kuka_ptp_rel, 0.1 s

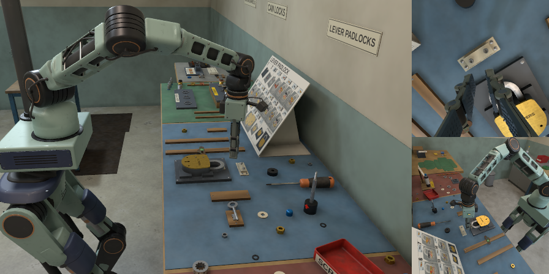R joints 43 57 62 88 -53 68 -132, 580 -48 66, 0 0 -100, -32 -95 0, 20. Torso joints 363. Base. Camera 362 -1042 590, 11 90 -43, 99 -12 1

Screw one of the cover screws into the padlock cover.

PTP_REL {A1 -0.76, A2 1.45, A3 0.79, A4 -1.76, A5 -1.68, A6 1.30, A7 -10.35}
